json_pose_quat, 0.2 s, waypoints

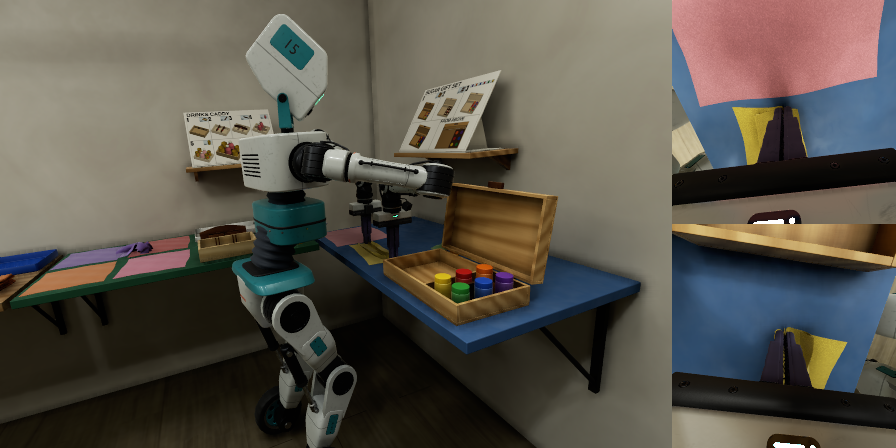R 365 -158 815, 0 0 -100, -98 20 0, 4. L 411 67 815, 0 0 -100, 98 -21 0, 2. Base. Camera -401 -1083 1234, 49 84 -23, 85 -51 -8
{"right": {"position": [0.365, -0.158, 0.815], "rotation": [0.001, 0.631, -0.776, -0.001], "gripper": 0.004}, "left": {"position": [0.411, 0.067, 0.815], "rotation": [0.001, 0.777, 0.630, -0.002], "gripper": 0.002}, "base": [0.000, 0.000, 0.000]}

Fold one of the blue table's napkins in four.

{"right": {"position": [0.360, -0.157, 0.828], "gripper": 0.000}, "left": {"position": [0.406, 0.068, 0.828], "rotation": [0.000, 0.777, 0.630, -0.001], "gripper": 0.000}}
